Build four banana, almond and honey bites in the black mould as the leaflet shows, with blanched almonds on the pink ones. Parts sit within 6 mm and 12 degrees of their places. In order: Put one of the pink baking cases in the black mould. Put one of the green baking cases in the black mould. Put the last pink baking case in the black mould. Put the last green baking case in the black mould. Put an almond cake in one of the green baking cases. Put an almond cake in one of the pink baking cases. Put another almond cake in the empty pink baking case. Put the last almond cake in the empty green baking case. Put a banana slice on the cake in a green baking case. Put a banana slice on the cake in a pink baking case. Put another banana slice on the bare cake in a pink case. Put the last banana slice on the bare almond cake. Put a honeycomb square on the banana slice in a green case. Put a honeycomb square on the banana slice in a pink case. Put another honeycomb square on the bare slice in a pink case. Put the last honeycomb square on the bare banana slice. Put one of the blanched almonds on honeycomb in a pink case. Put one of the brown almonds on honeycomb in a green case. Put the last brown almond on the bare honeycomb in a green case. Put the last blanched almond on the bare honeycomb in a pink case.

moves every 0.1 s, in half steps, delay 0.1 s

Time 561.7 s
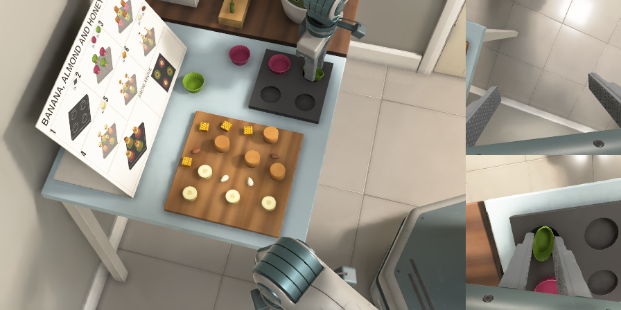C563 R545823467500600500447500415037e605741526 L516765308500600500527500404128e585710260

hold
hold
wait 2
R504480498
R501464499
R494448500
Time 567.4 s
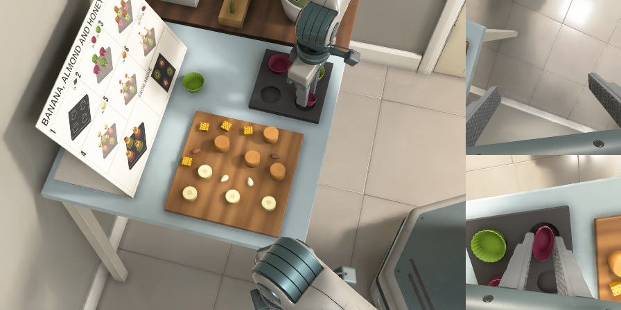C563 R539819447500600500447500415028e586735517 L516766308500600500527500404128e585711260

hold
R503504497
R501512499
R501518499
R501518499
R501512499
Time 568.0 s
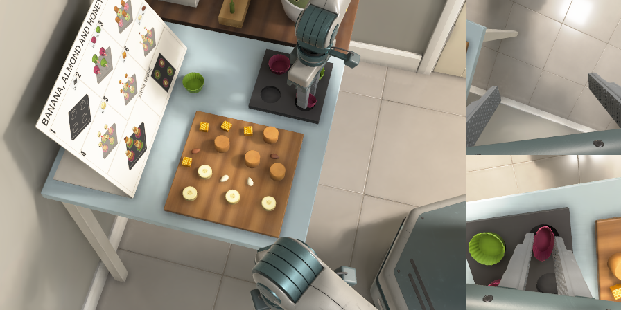C563 R539821447500600500447500415028e585736516 L516766308500600500527500404128e585711260

R501506499
R501502499
R503500500500500500536
hold
hold
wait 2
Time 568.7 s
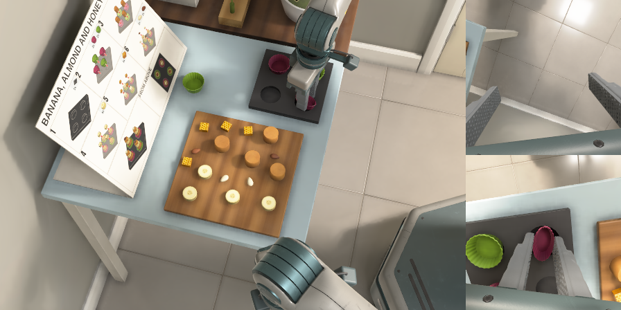C563 R539823447500600500447500415028e585736516 L516766308500600500527500404128e585711260

hold
hold
R501496499
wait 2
R501482499
R501466499
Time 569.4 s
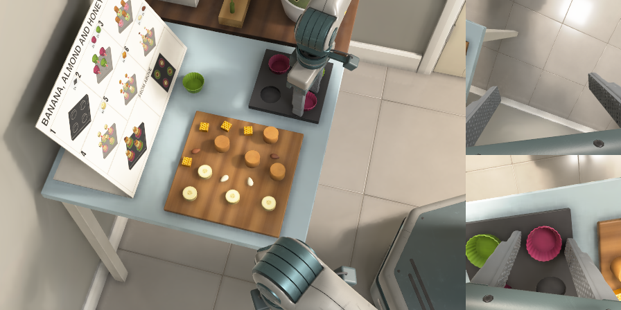C563 R539823447500600500447500415064e585736516 L516766308500600500527500404128e585711260

R493448499
R480444503
R445450512
R407462520e462476473
R372478528e445474459
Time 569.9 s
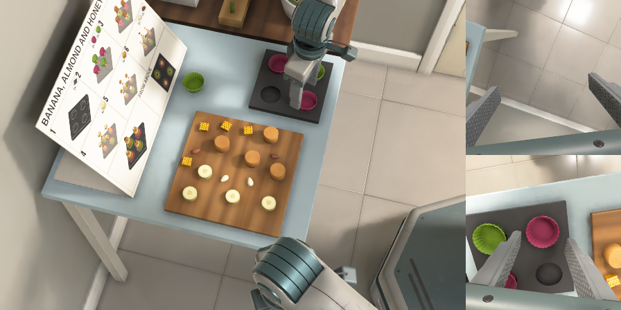C563 R536815448500600500447500415064e585734516 L516765308500600500527500404128e585711260

R352488532
R341494535
R338498535
R338504535502500504500
R341510535
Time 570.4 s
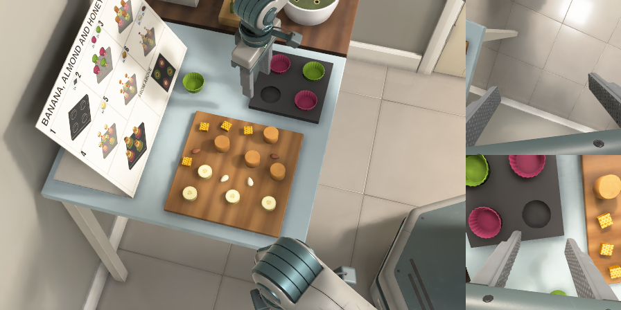C563 R507812454501600500447500415064e572730506 L516766308500600500527500404128e585711260

R347514535e412508404
R361514531
R396514523
R434510515
R468506505
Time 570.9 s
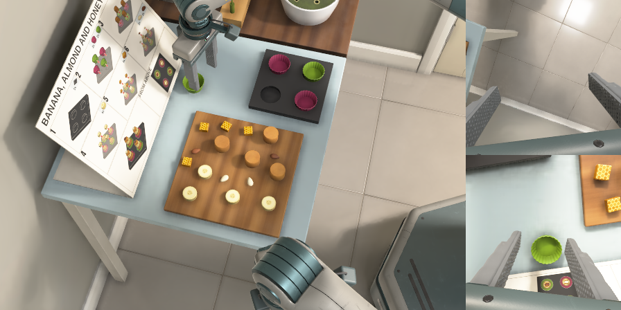C563 R477815460501600499447500415064e556732489 L516766308500600500527500404128e586710260

hold
hold
hold
R503498500
hold
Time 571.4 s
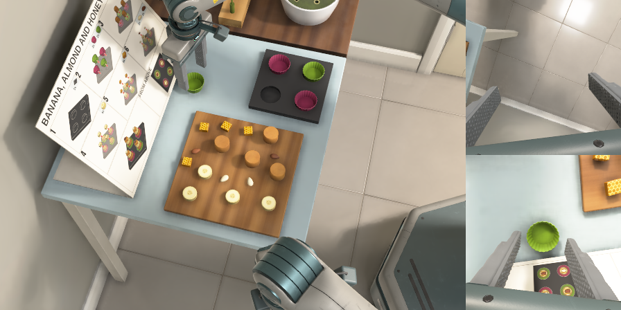C563 R473816461500600500447500415064e554733485 L516765308500600500527500404128e586710260

hold
R503510500
R503524500
R503536500
R501538499
R501530499
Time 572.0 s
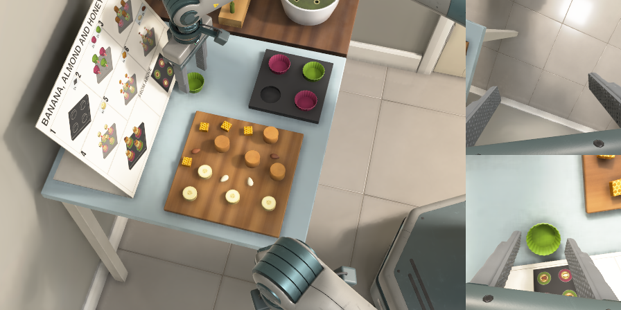C563 R473820461500600500447500415064e554735485 L516766308500600500527500404128e586710260

R503520500
R503510500
hold
hold
hold
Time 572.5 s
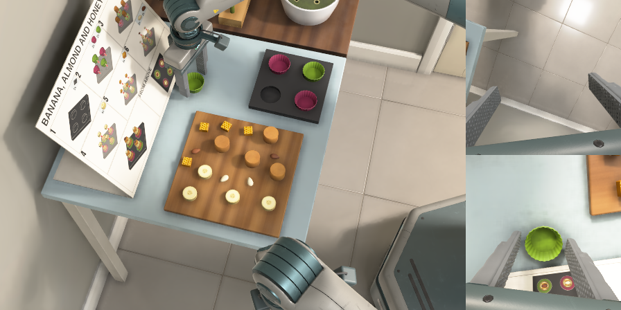C563 R473824461500600500447500415064e553737485 L516766308500600500527500404128e586710260

R501496499500500500461
hold
hold
hold
hold
hold
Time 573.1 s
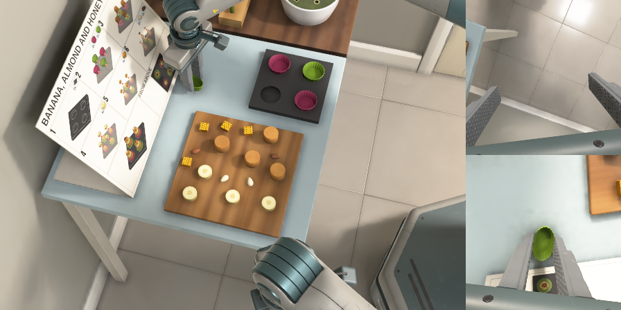C563 R472824461500600500447500415028e553737484 L516766308500600500527500404128e586710260

hold
R504496498500500500496
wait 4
R504482498
R511464497
R535448492
R565442487
R604450480
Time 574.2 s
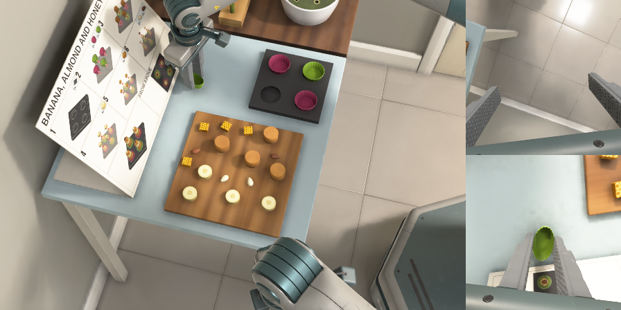C563 R474820461500600500447500415028e554735486 L516766308500600500527500404128e586710260

R632466476e568476580
R652488470e576488582
R659506468e575500575
R653520468e570510566
R639524471
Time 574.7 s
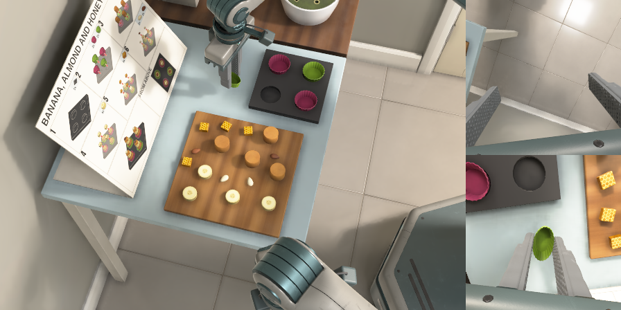C563 R498815457498600501447500415028e569731503 L516766308500600500527500404128e586711260

R605524478
R572518485
hold
hold
R507500498
